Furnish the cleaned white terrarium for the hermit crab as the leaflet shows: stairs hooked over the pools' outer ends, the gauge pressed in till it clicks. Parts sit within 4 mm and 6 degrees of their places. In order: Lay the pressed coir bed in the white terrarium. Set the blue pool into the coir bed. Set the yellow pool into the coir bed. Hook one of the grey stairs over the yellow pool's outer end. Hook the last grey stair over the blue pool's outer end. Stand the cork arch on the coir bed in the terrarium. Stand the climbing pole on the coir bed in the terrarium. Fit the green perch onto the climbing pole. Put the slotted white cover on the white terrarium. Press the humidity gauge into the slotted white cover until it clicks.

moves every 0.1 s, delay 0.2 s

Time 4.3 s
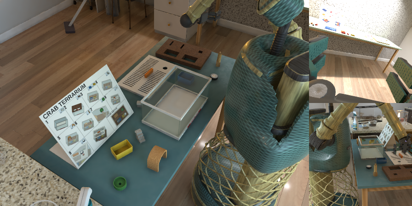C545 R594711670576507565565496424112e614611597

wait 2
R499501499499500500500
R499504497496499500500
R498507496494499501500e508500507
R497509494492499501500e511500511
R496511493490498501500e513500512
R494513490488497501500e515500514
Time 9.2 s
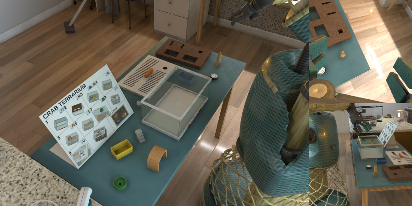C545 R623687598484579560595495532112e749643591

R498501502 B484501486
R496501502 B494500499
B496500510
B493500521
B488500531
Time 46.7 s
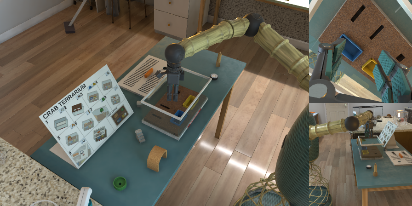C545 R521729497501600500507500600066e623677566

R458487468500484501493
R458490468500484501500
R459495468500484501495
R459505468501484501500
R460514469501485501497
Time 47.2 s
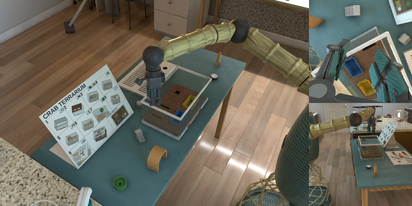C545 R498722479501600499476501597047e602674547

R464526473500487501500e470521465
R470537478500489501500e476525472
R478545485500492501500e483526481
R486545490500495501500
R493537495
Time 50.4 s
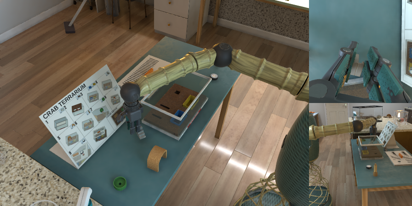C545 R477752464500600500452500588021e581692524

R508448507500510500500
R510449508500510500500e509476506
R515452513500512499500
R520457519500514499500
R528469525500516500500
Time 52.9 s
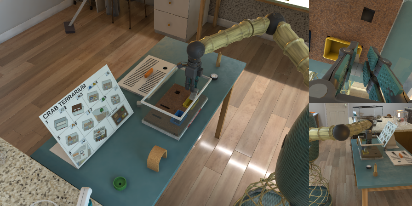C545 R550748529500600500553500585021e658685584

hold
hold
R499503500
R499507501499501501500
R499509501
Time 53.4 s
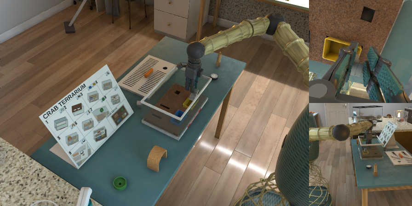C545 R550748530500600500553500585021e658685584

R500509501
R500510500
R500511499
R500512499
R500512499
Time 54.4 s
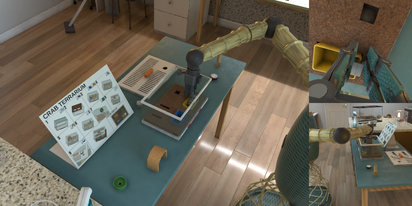C545 R550760530499600499553501584021e658691585

R500500499501500500510
R500500499500500500509
hold
R500500500
hold
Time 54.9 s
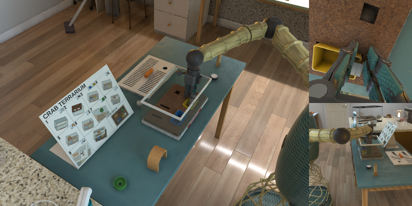C545 R550760530499600499554501584021e658691585

hold
hold
hold
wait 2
R500491500
R498482499
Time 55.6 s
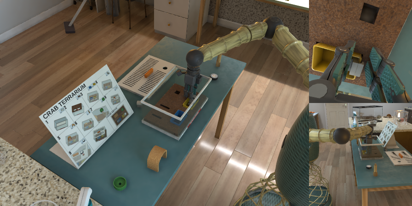C545 R550760530499600499554501584031e658691585

R490471497
R479463495
R470459493
R465461492e469483485
R462463492501498500500e466486483
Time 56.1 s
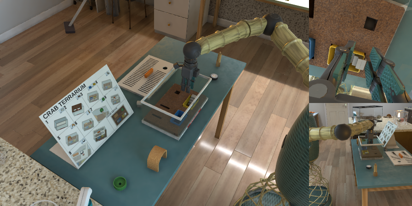C545 R543745529499600499553501584031e654685583

R460466492501496500500
R457469491500495500500
R455471489500493500504
R453476489501491501500
R451480489501489501503
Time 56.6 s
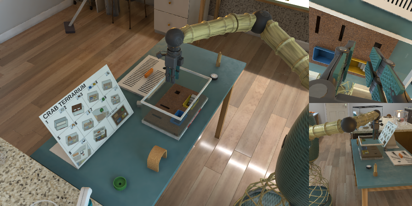C545 R521726524500600499548501588031e635677573

R450485490501487500500
R449490490501485500503e457502465
R450503489500484501500
R455519490500485501500
R469536494501488501500
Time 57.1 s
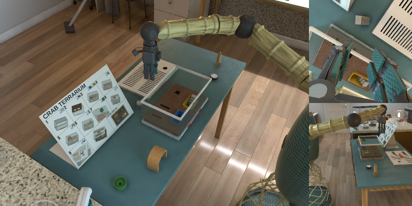C545 R494717519501600499525501597040e611673556

R484548497501492501500
R495552500501495501500
R500551501501497501500
R501539500500498501500
R500523500
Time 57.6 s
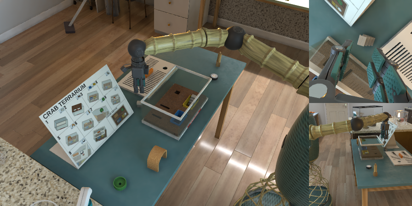C545 R482740517501600500508500600040e599683547

R500510501
R500503500
hold
hold
R500505500
R500512500
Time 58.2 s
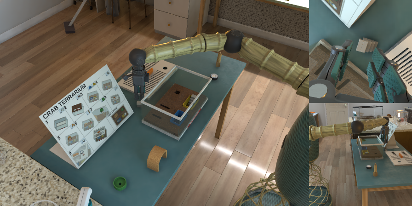C545 R482749516500600500507500600040e599689548

R500520501500501500500
R500524501
R500521500
R500515499
R500511499
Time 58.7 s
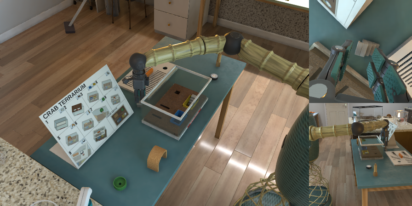C545 R482757517500600500508500600040e599693549

R500509500e498508500
hold
hold
hold
R501499499500500500479
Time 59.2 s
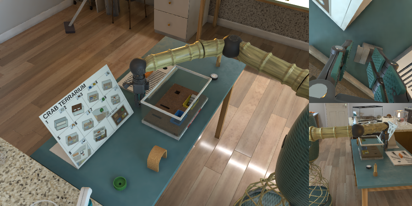C545 R482763517500600500508500600040e598697549

hold
R500500500
hold
hold
R500500499500500500496
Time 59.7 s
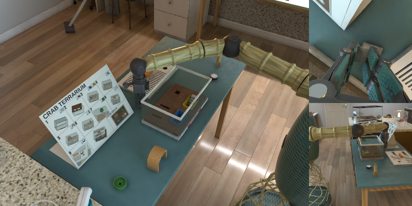C545 R482763517500600500508500600022e599696549

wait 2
R500500500
R500499500500501500500
R500498501500504500500
R500497502500509500500
R501498503500513500500
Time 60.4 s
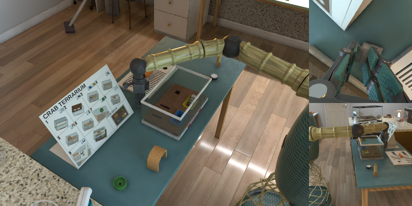C545 R482763517500600500509500600022e599696549

R501499504501516500500
R500500504501518500500
R500499503500518500500
R501500503500518500500
R501501504500515500500
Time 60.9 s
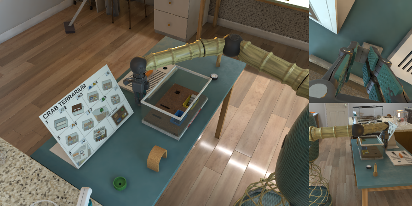C545 R482762519500600500534500594022e599695549

R500502503500510500500
R500502501500506500500
hold
R500500500500500500510
R500500500500500500508
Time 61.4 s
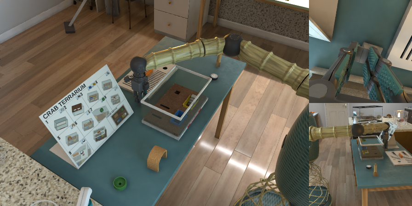C545 R482763520500600500555500583022e599695550

hold
hold
R498499501
R495499503
R492499505
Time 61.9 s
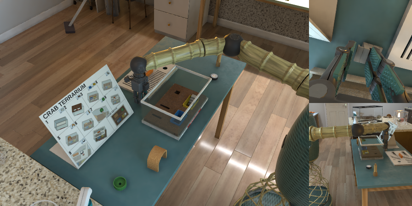C545 R482763520500600500556500583030e599695550

R489499506
R489500507
R491501506
R494500504
hold
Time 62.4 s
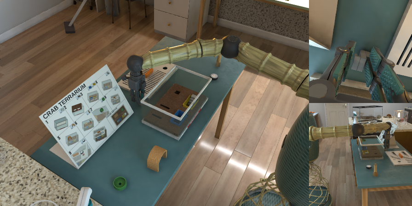C545 R478762523500600500556500583030e596696546

hold
R500500500500500500488
hold
hold
hold
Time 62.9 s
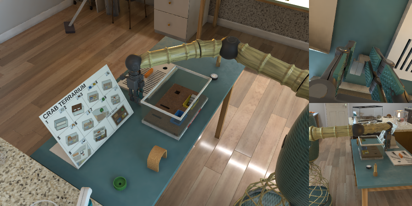C545 R476763524500600500556500583027e595696545

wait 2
R500492500
R500483500
R502470498
R503460497
R504452496e504479500
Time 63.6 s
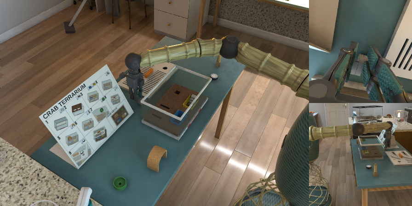C545 R476759524500600500556500583021e595694545

R506451495
R506450495
R506450494
R510451490
R515455486
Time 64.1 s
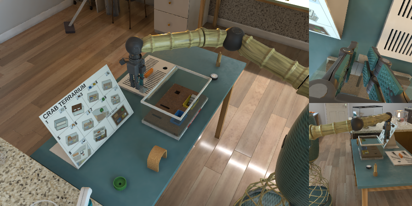C545 R479734522500600500556500583021e597682545

R523465480500499500500
R531478474
R535493470e520495518
R536506468
R536516469
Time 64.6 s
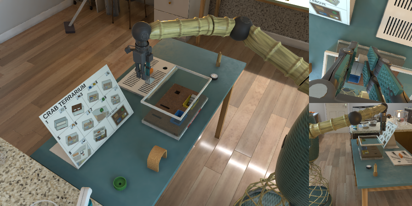C545 R489713513499600501555500584021e604670548

R536520470
R534524471
R531529472499499499500e509512512
R528535475e505516510
R524540479e504517509
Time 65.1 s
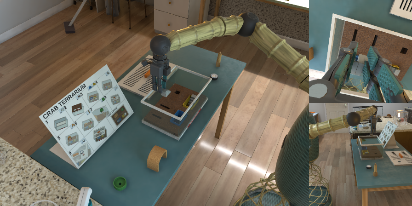C545 R509721496499600501555500584021e613671557

R519542483e501517506
R515541487500500500500e500518505
R509532492e500515504
R503520497e499511502
R500510499
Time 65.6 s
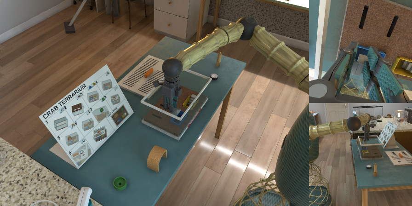C545 R521742485500600500554500584021e615680561

hold
R500499500
hold
R500500500
R501504500
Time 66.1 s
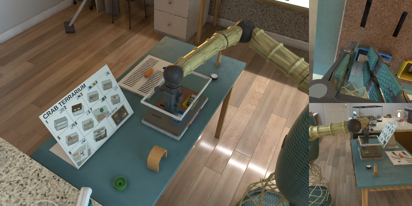C545 R521748485500600500554500584021e615683562

R502507499500500501500
R501508499
R501509499
R500511499
R500512500
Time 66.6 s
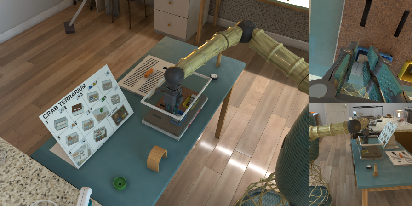C545 R522750485499600500554501584021e615684562

R500512500
R500512500
R500511499
R500509499
R501506500
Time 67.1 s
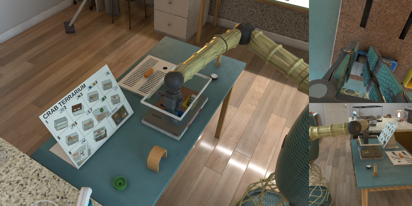C545 R522757485499600500554501584021e615687562

hold
R500500500
hold
R500500500500500500510
R500500500500500500509
hold
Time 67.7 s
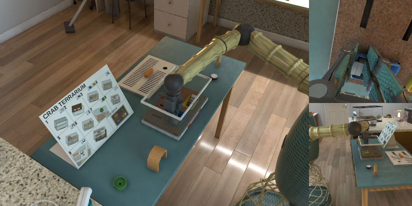C545 R522760484499600500554500584021e614688562

hold
hold
hold
R500493499
R500483499
R500470499e503488500
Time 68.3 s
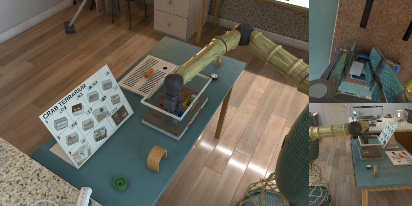C545 R522760485499600500554500584030e614688562

R500460500e504485500
R500454500
R500452498500500500504
R499451492501500501500
R497453486502500503513
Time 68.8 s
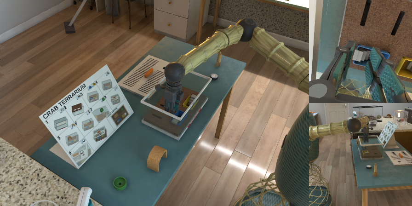C545 R522742485499600500554501584030e616680562

R494461475504499506500e492475484
R492471465506498508517e486479479
R491486457507498510500e481482475
R490498453507498512519e479485473
R490507452507497512500
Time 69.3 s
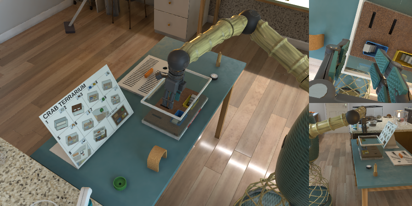C545 R520720474491599506553500585059e613666554

R490512453507497512518
R490515453506498512500
R491517453505498511516
R491520455505497510500e475500465
R491523458505497510507e475504465
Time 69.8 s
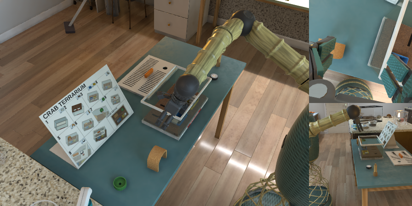C545 R514723448469593518549500587093e600659537

R492530466504498508500e478509471
R493533475502499505500
R494528488501500503500
R495518498
R498509501
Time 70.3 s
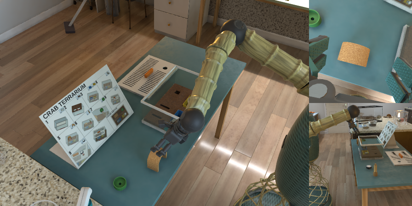C545 R509738427455586524546499589110e587662520

hold
hold
hold
R499505501
R498512502
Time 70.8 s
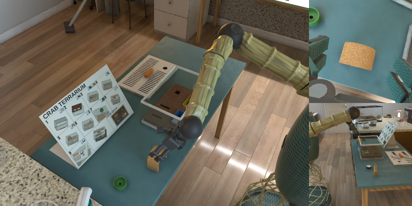C545 R508743427453585524546500589110e585664519

R495520503
R493525504
R492527505
R492526505
R494521503
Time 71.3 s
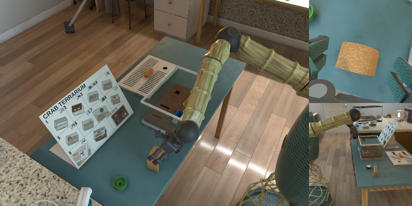C545 R505752428454585524546500589110e584668519

R496515502
R497511502
R498508501
R499504500
hold
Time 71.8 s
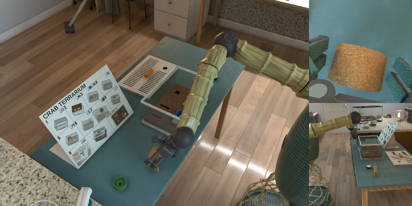C545 R502762430454585524546500589110e582674518

R500499500500500500475
hold
hold
hold
hold
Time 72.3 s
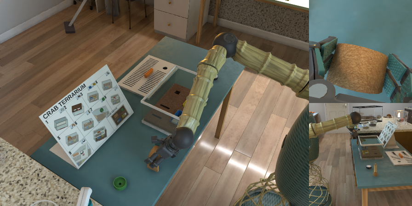C545 R502762430454585524546500589090e581675518

hold
R500493500
R500483501
R501470505
R501461511
R501456518e516480517
R501454522e518481519
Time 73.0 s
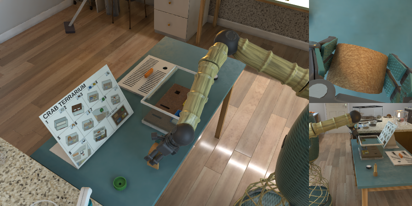C545 R502755431453585524546500589090e583671520

R501455524
R502455525500501500500
R502458529
R502462534500501499500
R502468539500502500500
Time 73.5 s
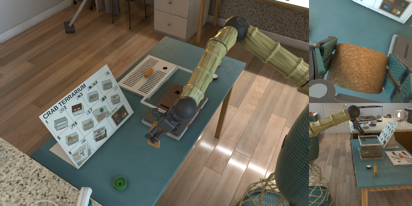C545 R503730443453585524546500589090e594659530

R502474543500502500500
R503482547500502500500
R503488550500502500500e526503529
R503495551501502500500e525507529
R503500551501502500500
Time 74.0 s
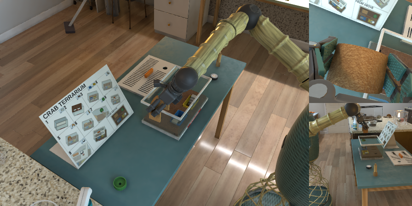C545 R505714465454585525549501587090e608653543

R503505550500502500500
R503510548500502500500
R503521541501502500500
R502534532501502500500
R501544518e502524512
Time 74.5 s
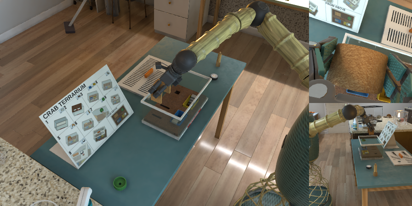C545 R507715493455585527552500586090e623658558

R500549507e496526508
R500549502500501500500e493524504
R500545499e492522502
R500534499
R500522499
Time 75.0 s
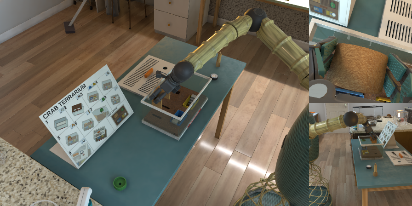C545 R507739503456585528554500584090e624670564

R501510499
hold
R500499500
hold
R500500500
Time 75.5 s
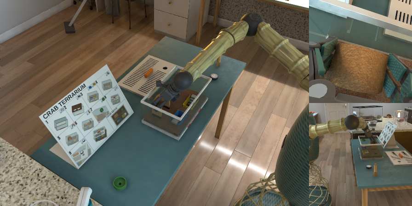C545 R507750503456585528554500584090e622675564

R500504500
R500507500499500501500
R500509500
R500508500500499501500
R500508500
R500509500
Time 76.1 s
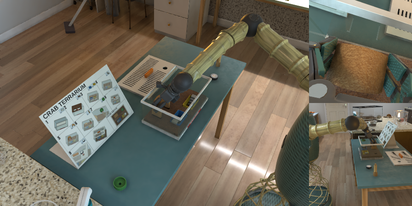C545 R507752503455585528554501584090e622677565

R500511500
R500512500
R500511500
R500509499
hold
